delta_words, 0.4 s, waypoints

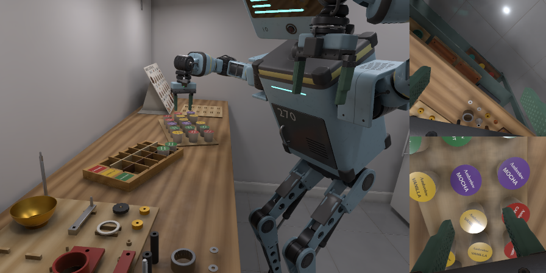R -89 304 1338, 0 100 1, -94 0 -35, 60. L 249 94 620, 0 100 0, 45 0 -89, 110. Base. Camera 421, 2 31 95, 100 -5 0

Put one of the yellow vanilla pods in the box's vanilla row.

R right 3 away 39 tipaway 0 L right 0 B500500500
